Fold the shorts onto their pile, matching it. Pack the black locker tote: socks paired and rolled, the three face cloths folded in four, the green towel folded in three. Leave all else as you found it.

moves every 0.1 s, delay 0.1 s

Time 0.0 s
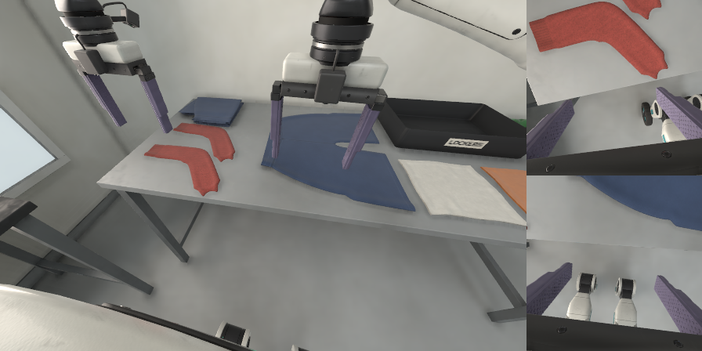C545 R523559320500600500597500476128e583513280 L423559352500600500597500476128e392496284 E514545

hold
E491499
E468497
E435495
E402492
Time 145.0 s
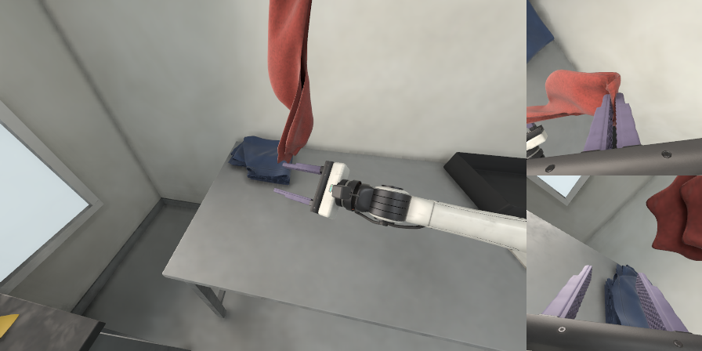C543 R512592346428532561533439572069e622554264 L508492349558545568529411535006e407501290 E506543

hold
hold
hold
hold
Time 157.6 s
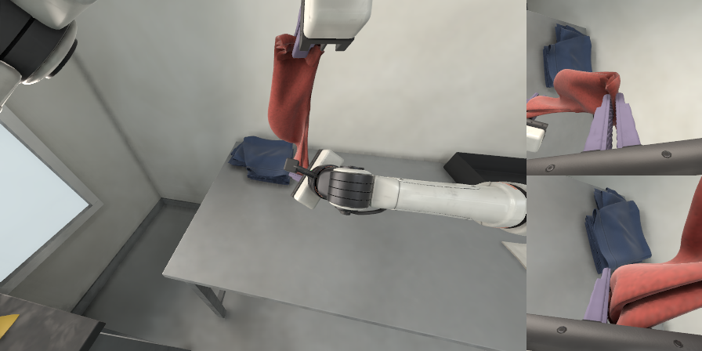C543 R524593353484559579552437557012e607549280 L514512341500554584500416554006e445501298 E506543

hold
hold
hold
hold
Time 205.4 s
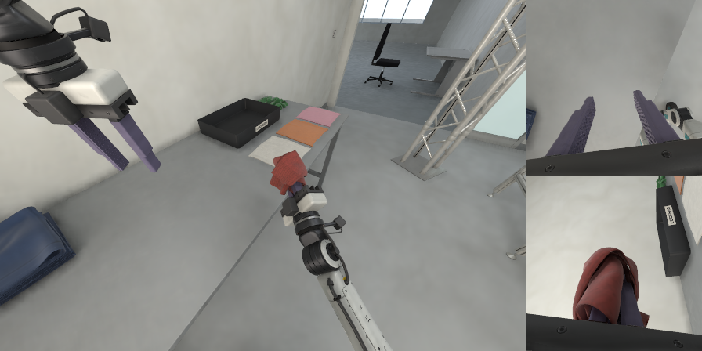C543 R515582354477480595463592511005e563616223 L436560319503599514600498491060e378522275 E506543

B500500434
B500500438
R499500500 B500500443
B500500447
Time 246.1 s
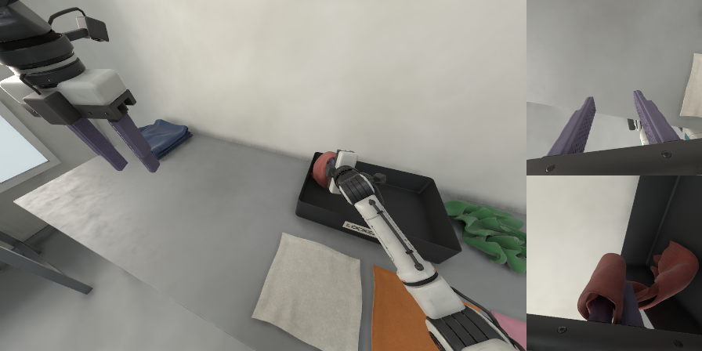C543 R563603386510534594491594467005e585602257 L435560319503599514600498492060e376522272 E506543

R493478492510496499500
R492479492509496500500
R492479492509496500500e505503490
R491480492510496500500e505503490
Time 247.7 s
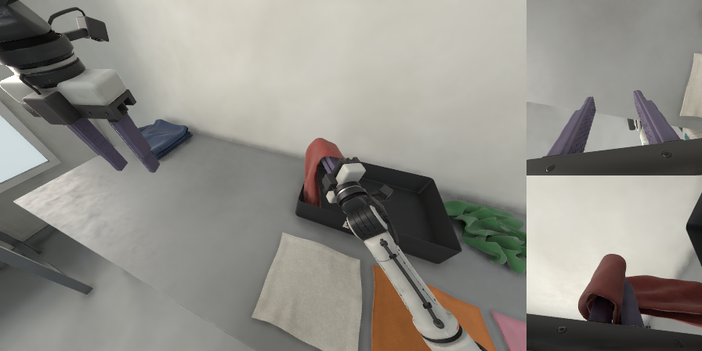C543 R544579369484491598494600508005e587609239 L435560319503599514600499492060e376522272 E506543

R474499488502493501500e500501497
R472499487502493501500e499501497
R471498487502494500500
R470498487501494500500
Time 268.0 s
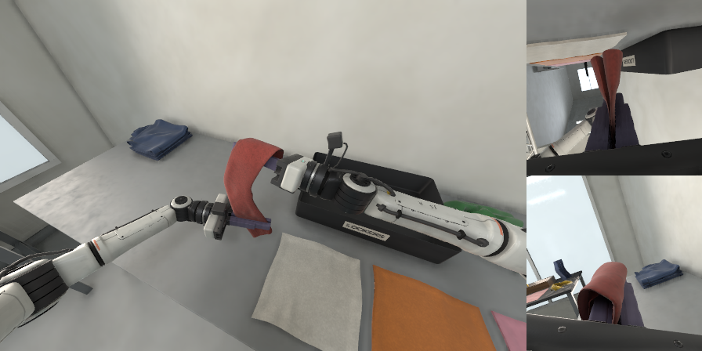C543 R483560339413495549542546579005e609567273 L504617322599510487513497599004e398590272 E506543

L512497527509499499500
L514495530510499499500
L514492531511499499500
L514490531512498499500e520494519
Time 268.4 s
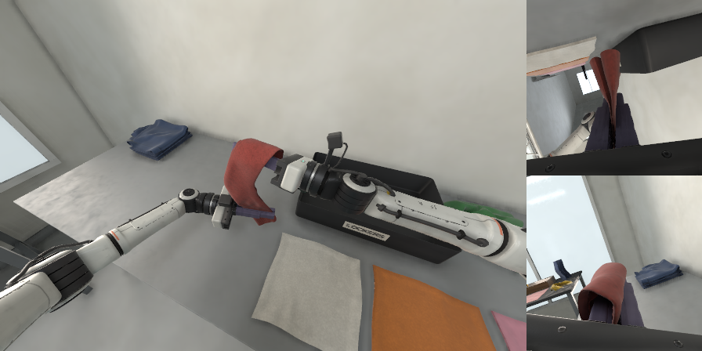C543 R483560339413495549542546578005e609567273 L509616332599509488513485598004e406591277 E506543

L514488530512498499500
L513486527512498499500
L511485524512498500500
L510485522511498500500
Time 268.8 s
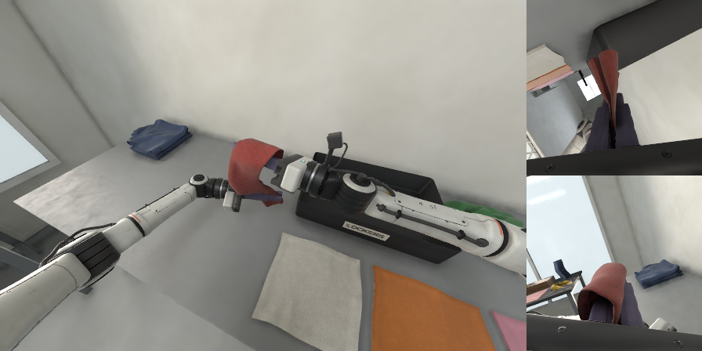C543 R483560339413495549542546578005e609567273 L515610347599509492510466593004e416587287 E506543

L510484521511498499500
L510482520512498499500
L508481519512498500500
L508480518512498500500
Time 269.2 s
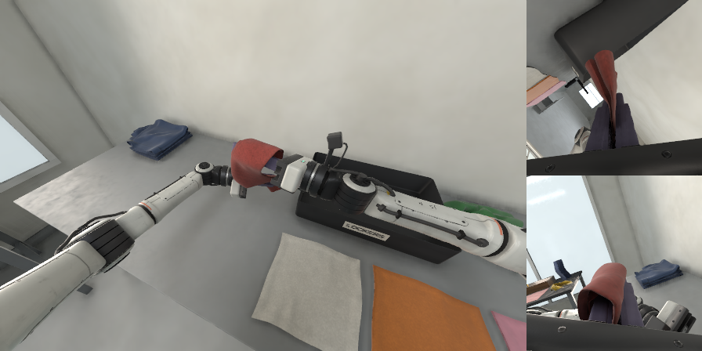C543 R483560339413495549542546578005e609567273 L520602356599510497508449586004e422584291 E506543

L507479516512498500500
L507478515513498500500
L506476514513498500500
L505476513513498500500
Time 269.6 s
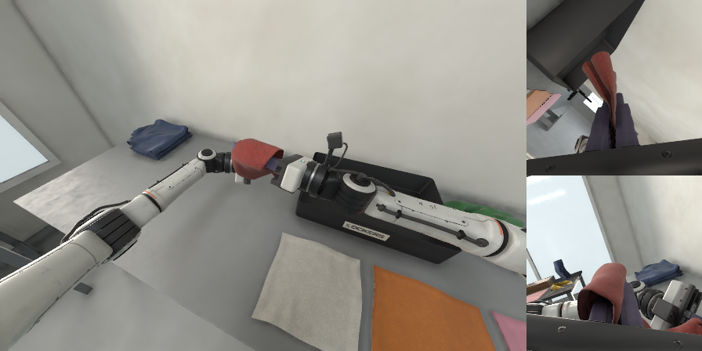C543 R483560339413495549542546578005e609567273 L522594362599510500506436577004e424581294 E506543

L504476511514499500500e499490506
L504476509513499500500e498490506
L503475508513499500500e498491504
L502474507514499500500
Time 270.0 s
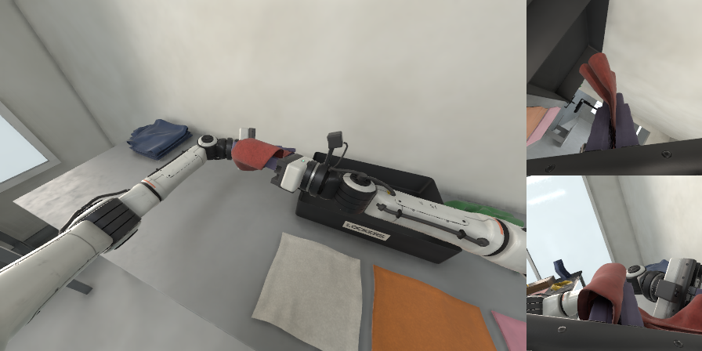C543 R483560339413495549542546579005e609566273 L525582367599510505505420560004e424575297 E506543

L501475505514499501500
L500475503514499501500
L499475502514499501500
L499475501514500501500
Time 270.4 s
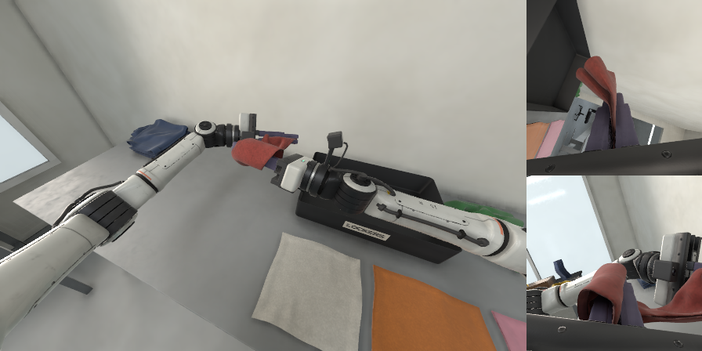C543 R483560339413495549542546579005e609567273 L525571370599510508506409542004e422572299 E506543

L499475499514501501500
L498476498514501501500
L498477497513501501500
L497477495513502501500
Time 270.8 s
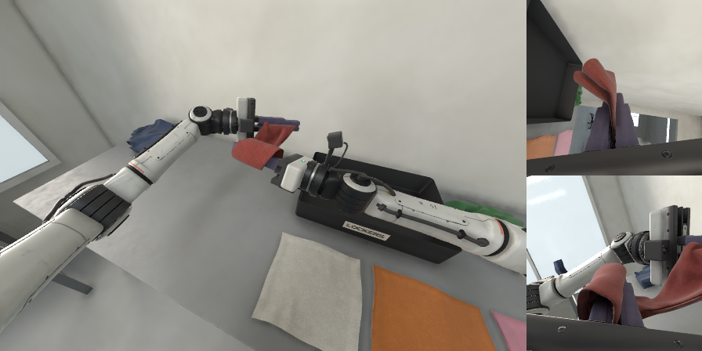C543 R483560339413495549542546579005e609567273 L524560369599510510508403522004e420569300 E506543

L497477494514502501500e493491502
L496478493515502501500e492491501
L495478491515503501500
L494479490515503501500
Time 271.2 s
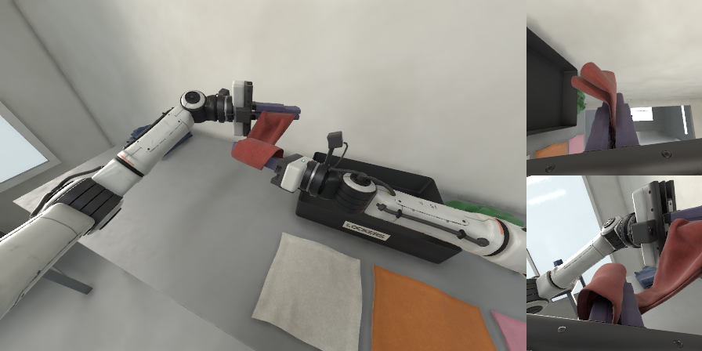C543 R483560339413495549542546579005e609567273 L523550366599510509510401500004e417566300 E506543

L493481489515503501500
L493481488515503501500
L493481487515504500500
L492482486515504500500
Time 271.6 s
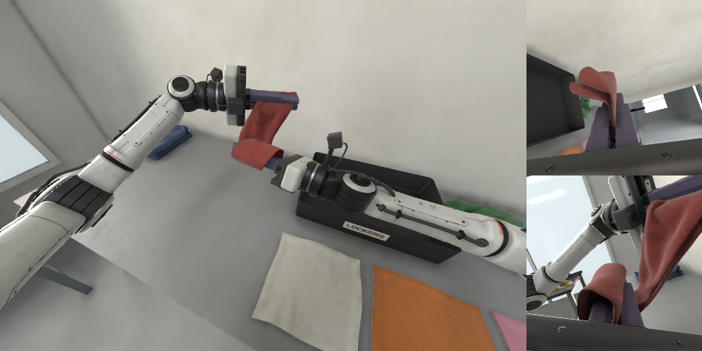C543 R483560339413495549542546579005e609567273 L520542362599510507511403480004e415564300 E506543

L491484485515504501500
L491486484515504501500
L491487483515504500500
L491488483515504500500
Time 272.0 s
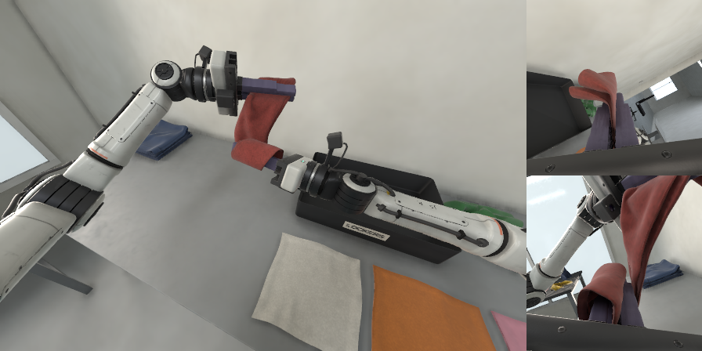C543 R483560339413495549542546579005e609567273 L516535355599510503511410457004e412563299 E506543

L491490483515504500500
L490492483515504500500e490499496
L490493482515504500500
L490493482514504500500
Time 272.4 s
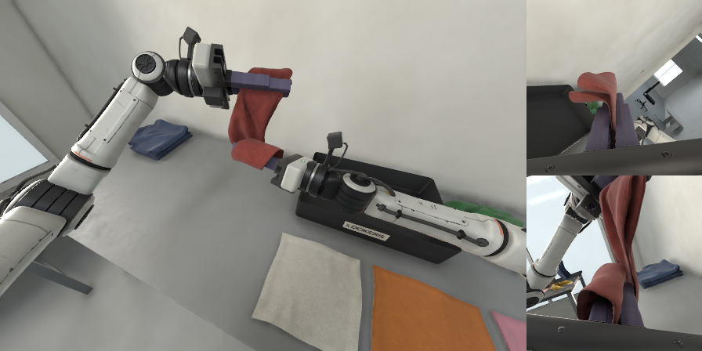C543 R483560339413495549542545579005e609567273 L512530347600510500507424435004e406564296 E506543

L490495482514505500500
L490497483514505500500
L491498483514504499500
L491499483514504499500
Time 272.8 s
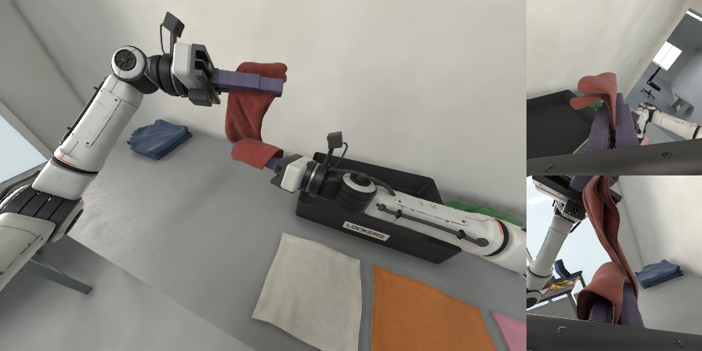C543 R483560339413495549542545579005e609567273 L507528339599510496502440420004e403566293 E506543

L491501484513504500500
L491501484513504500500
L491503484513504499500
L491504484513504499500
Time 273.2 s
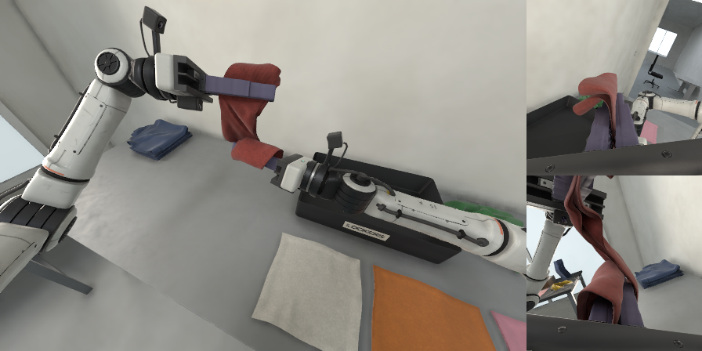C543 R483560339413495549542545579005e609567273 L504529332599510492497458409004e400569290 E506543

L491505485514504499500
L491506484514504499500e492506491
L491508484514504499500e492506491
L491509485514505499500
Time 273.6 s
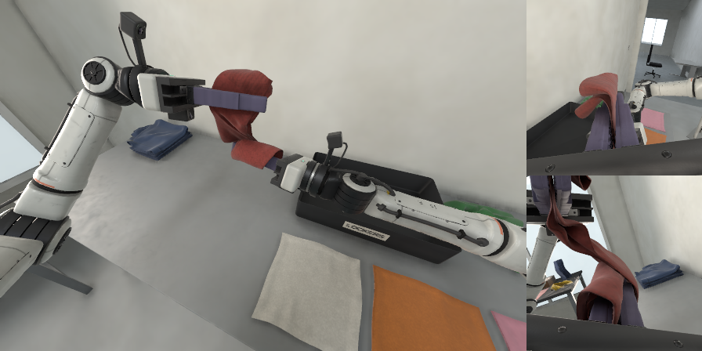C543 R483560339413495549542545579005e609566273 L500531325599510488491478403004e397573286 E506543

L491510486515505498500
L492511486515505498500
L493511487514504498500
L494512488514504498500
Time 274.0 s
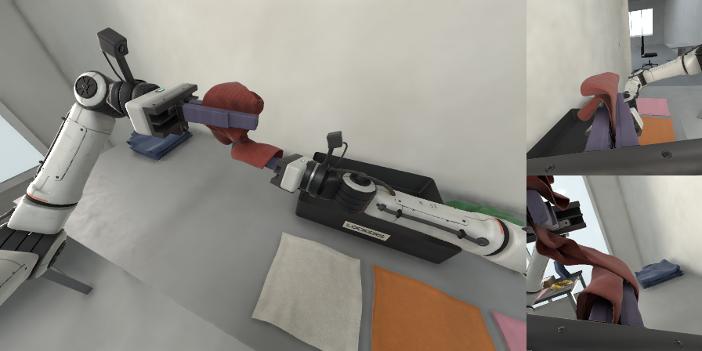C543 R483560339413495549542545579005e609566273 L496536318598509483483501401004e396578282 E506543

L494513489514505498500
L494513491514505498500
L495512492513504498500
L496512493512503498500
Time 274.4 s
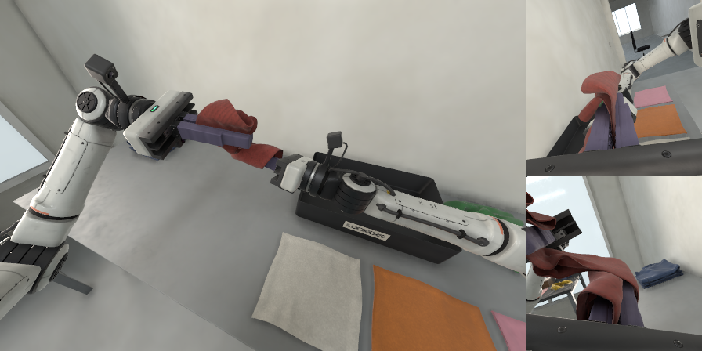C543 R483560339413495549542545579005e609566273 L494541314597510478477523405004e397582279 E506543

L497511494511503498500
L497511495510503498500
L498510497509503498500
L498509497508503498500
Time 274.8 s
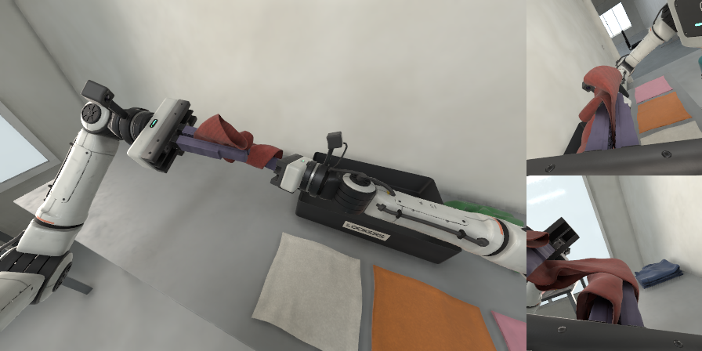C543 R483560339413495549542545579005e609566273 L493546312596510476474537411004e398585277 E506543

L498507498506502499500
L499506498505501499500
L499504499504501499500e498500498
L499502499
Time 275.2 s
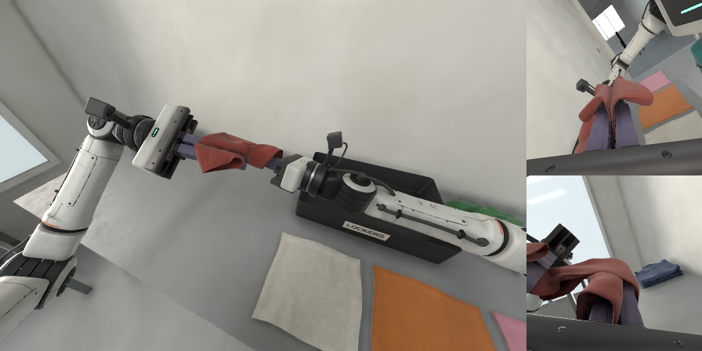C543 R483560339413495549542545579005e609566273 L492549310596510473472547416004e399587276 E506543

L499501500501500500500
hold
hold
hold
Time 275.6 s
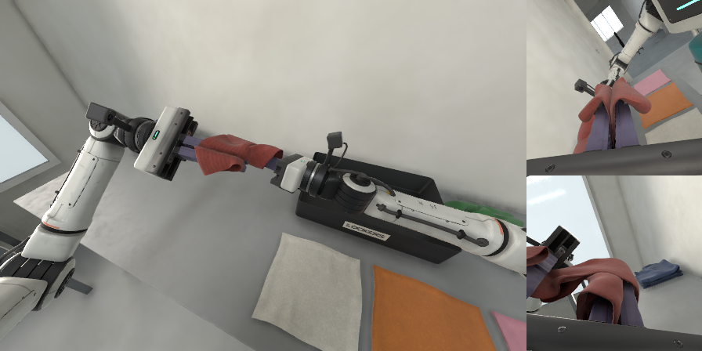C543 R483560339413495549542545579005e609567273 L492550310596510472471548417004e399587275 E506543

hold
hold
hold
hold
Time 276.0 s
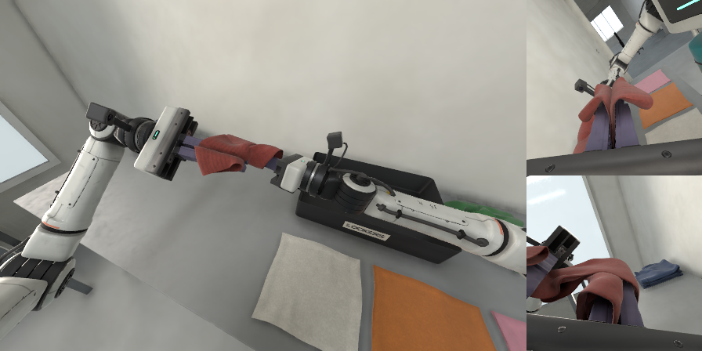C543 R483560339413495549542545579005e609567273 L492550310596510472471548417004e399587275 E506543

hold
hold
L500500500
L500502499502500500500
L500504498504500499500
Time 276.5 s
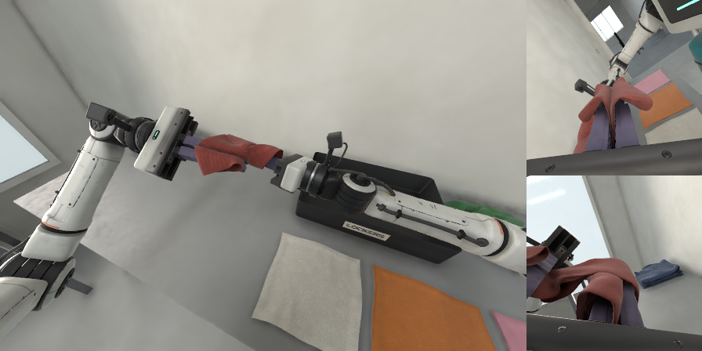C543 R483560339413495549542545579005e609567273 L492550310596510472471548417004e399587275 E506543

L500508497506500498500
L500511496509501498500
L500514495511501497500
L501517495513501496500
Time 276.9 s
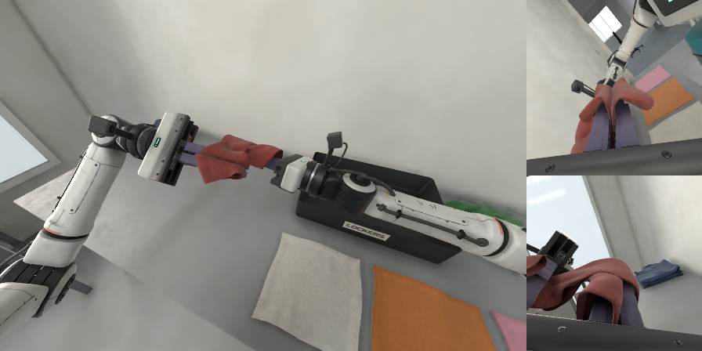C543 R483560339413495549542545579005e609567273 L492553309596510472472556422004e399590273 E506543

L502518496514501496500
L503519497514501496500
L504519498514501496500
L504518499514501497500
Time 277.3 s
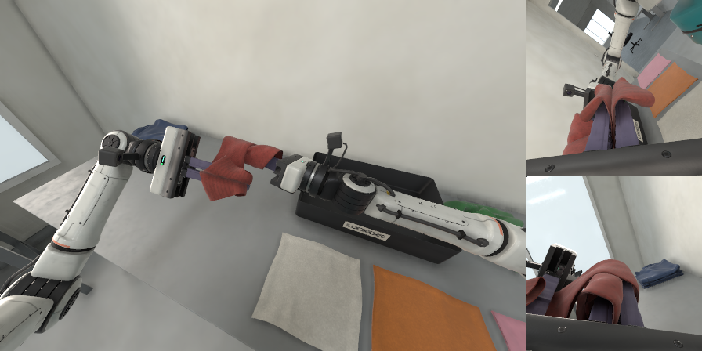C543 R483560339413495549542545579005e609567273 L494562307596510473475575438004e403596268 E506543

L504515500512501497500
L504514501509500497500
L503511501507500498500
L501508500504500499532
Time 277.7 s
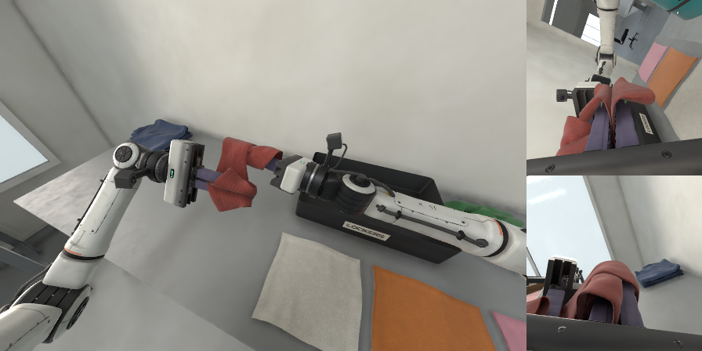C543 R482560338413495549542545579005e609567273 L496567308596510473478585453004e406599267 E506543

L500505499502500500500
L499504498500500500540
L498504497499500500540
L497506496499500500540
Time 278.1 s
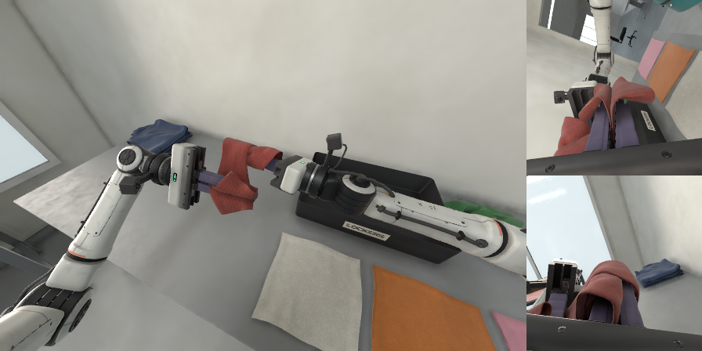C543 R482560338413495549542545579005e609567273 L496569308596510473478587456005e406599266 E506543

L497505497500499500530
L497505497500499500512
L495505496499500500500
L493506495498500500500
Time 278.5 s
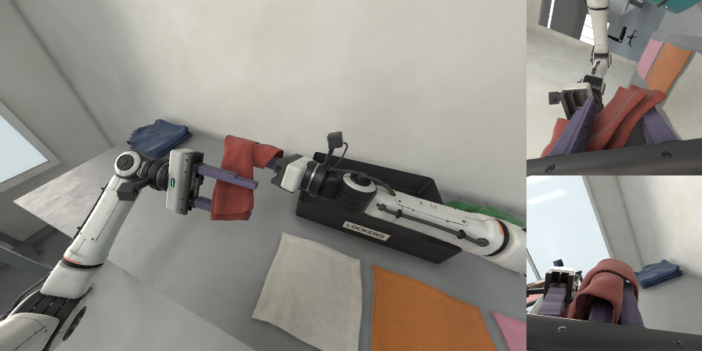C543 R483560339413495549542545579005e609567273 L494571306596510473478587455056e405600263 E506543

L491509495498499501500
L488511495497499501500
L486512494496499501500
L485513494495498502503
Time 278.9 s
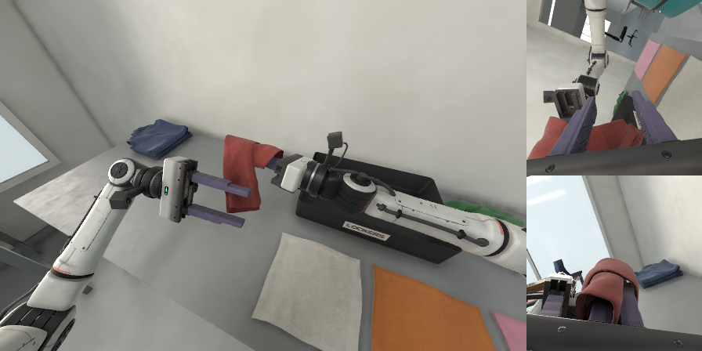C543 R483560339413495549542546579005e609567273 L489576304596510474478585451056e401601256 E506543

L485514494495498502500
L485515495495499501500e488498484
L486514496495499501500
L487513496495498501500
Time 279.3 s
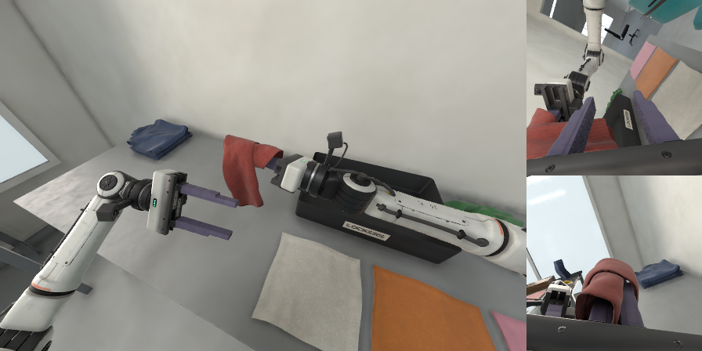C543 R483560339413495549542546579005e609567273 L483581301596510476478581445059e397600251 E506543

L488513497495498501500
L490511498496499501500
L493508498498500501500
L496505499499500501500
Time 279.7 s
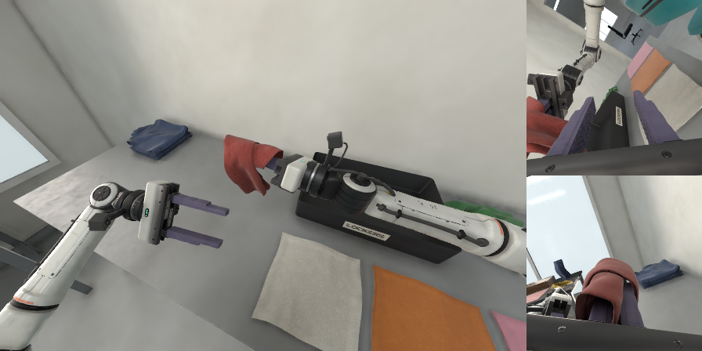C543 R483560339413495549542546579005e609567273 L478587300597510478478576439059e394600245 E506543

hold
hold
hold
hold
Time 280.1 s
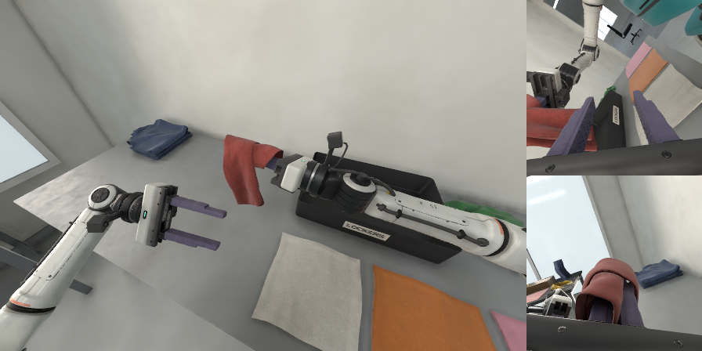C543 R483560339413495549542546579005e609567273 L477588300597510478478575438059e394600244 E506543

hold
hold
hold
hold
